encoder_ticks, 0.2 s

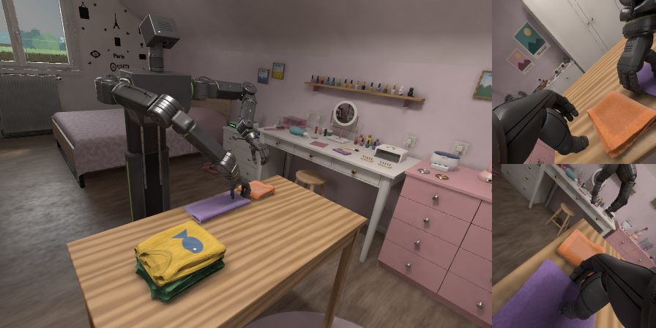R joints 88 -15 -143 56 -8 24 108, 489 157 822, 0 -4 -100, 0 100 -4, 40, tips 13 13 104, 18 66 106, 4 65 105, -11 66 102, -23 68 92. L joints 85 90 -120 131 6 -42 85, 430 334 922, 24 0 -97, -97 0 -24, 35, tips 13 -16 104, 17 -63 105, 3 -63 105, -10 -63 102, -23 -64 91. Torso joints 764. Base. Camera 1243 -529 1387, -67 64 -37, 66 74 8
3047,1875,416,2684,1960,2319,3275,40,13,13,104,18,66,106,4,65,105,-11,66,102,-23,68,92,3021,3066,681,3542,2118,1572,3020,35,13,-16,104,17,-63,105,3,-63,105,-10,-63,102,-23,-64,91,764,0,0,2048

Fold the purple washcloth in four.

3037,1867,413,2667,1955,2323,3278,40,13,13,104,18,66,106,4,65,105,-11,66,102,-23,68,92,3021,3066,681,3542,2119,1572,3020,35,12,-15,104,18,-63,105,3,-63,105,-10,-63,102,-24,-65,92,764,0,0,2048
